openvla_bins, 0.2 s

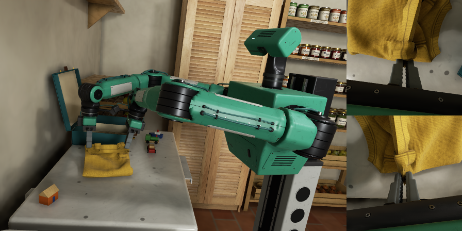R -338 114 1021, -11 97 24, 27 26 -93, 7. L -193 123 1062, -31 94 17, -28 -26 93, 7. Base. Camera 473, 11 -97 -24

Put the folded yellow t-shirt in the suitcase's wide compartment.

124 140 140 128 128 128 17 124 141 140 128 128 128 18 128 128 128
